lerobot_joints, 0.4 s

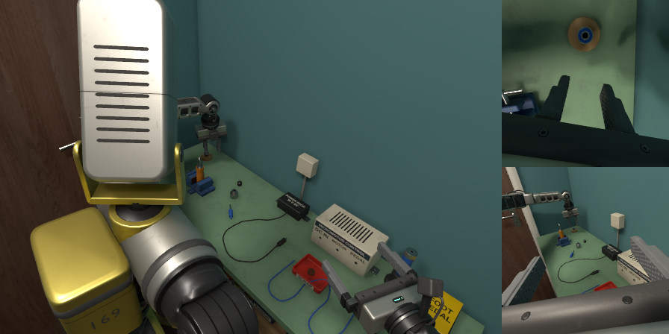R joints -4 42 38 123 -53 80 -49, 335 -255 299, 34 94 -7, 94 -33 10, 110. L joints 77 66 -80 71 -98 81 80, 493 493 76, 9 6 -99, 96 -26 7, 40. Torso joints 398. Base. Camera -71 -407 766, 53 61 -59, 79 -62 6
{"right_j1.pos": -3.6, "right_j2.pos": 42.4, "right_j3.pos": 37.8, "right_j4.pos": 123.4, "right_j5.pos": -53.0, "right_j6.pos": 79.5, "right_j7.pos": -48.5, "right_grip.pos": 100, "left_j1.pos": 77.1, "left_j2.pos": 66.1, "left_j3.pos": -80.4, "left_j4.pos": 71.3, "left_j5.pos": -98.0, "left_j6.pos": 81.4, "left_j7.pos": 80.4, "left_grip.pos": 37, "t1.pos": 397.9, "forward.pos": 0.0, "left.pos": 0.0, "turn_left.pos": 0.0}

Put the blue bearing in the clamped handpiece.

{"right_j1.pos": -3.6, "right_j2.pos": 42.4, "right_j3.pos": 37.7, "right_j4.pos": 123.3, "right_j5.pos": -53.1, "right_j6.pos": 79.5, "right_j7.pos": -48.6, "right_grip.pos": 100, "left_j1.pos": 71.7, "left_j2.pos": 74.7, "left_j3.pos": -80.8, "left_j4.pos": 80.7, "left_j5.pos": -110.7, "left_j6.pos": 64.2, "left_j7.pos": 103.3, "left_grip.pos": 37, "t1.pos": 397.9, "forward.pos": 0.0, "left.pos": 0.0, "turn_left.pos": 0.0}
